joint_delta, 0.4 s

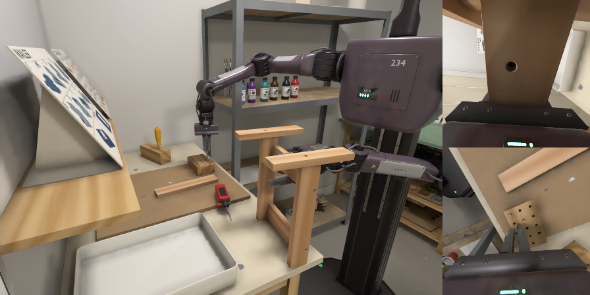R joints 97 86 -118 72 -70 6 18, 366 -621 137, 0 -1 -100, 86 -50 0, 8. L joints -9 -2 -47 106 28 -7 77, 503 -90 259, 95 -32 -2, -1 1 -100, 59. Torso joints 819. Base. Camera 1006 320 574, -57 -74 -36, -79 61 -1

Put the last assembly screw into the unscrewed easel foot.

R526405544424418515511492 L500497494482508519491490 B500500500
